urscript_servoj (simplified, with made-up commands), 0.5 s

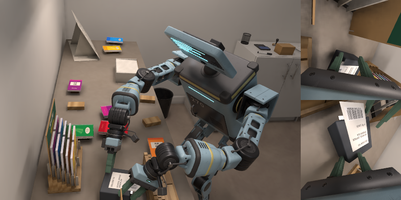R joints 130 -6 -107 34 -68 48 -96, 759 65 76, 46 42 -79, 57 54 62, 41. L joints 120 28 -76 59 77 -62 -88, 779 211 85, 55 -24 -80, 71 -38 60, 47. Torso joints 309. Base. Camera 1179 686 882, -58 -61 -53, -76 64 10
right: servoj([2.2697, -0.1001, -1.8687, 0.5949, -1.1830, 0.8318, -1.6806])
right: rq_move(160)
left: servoj([2.0858, 0.4913, -1.3209, 1.0214, 1.3410, -1.0885, -1.5296])
left: rq_move(147)
set_torso([0.309])
set_base([0.000, 0.000, 0.0000])

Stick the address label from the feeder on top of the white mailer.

right: servoj([2.2432, -0.1361, -1.8413, 0.5025, -1.1667, 0.8225, -1.7431])
right: rq_move(167)
left: servoj([2.0886, 0.5324, -1.3120, 1.1061, 1.3418, -1.0548, -1.4825])
left: rq_move(153)
set_torso([0.310])
set_base([0.000, 0.000, -0.0010])
